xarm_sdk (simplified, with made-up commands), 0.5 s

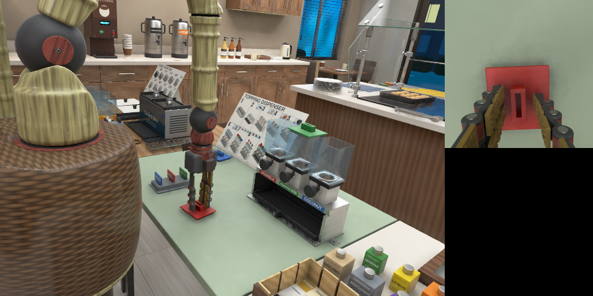R 407 -55 795, 0 0 -100, -100 2 0, 36. Base. Camera -195 -728 1337, 67 65 -36, 72 -69 8
arm.set_servo_cartesian([407.4, -54.6, 795.1, 179.8, -0.1, -91.2])
arm.set_gripper_position(234)
base.move(0.0, 0.0, 0.0)

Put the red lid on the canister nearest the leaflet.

arm.set_servo_cartesian([407.3, -54.6, 794.9, 179.9, -0.1, -91.2])
arm.set_gripper_position(60)
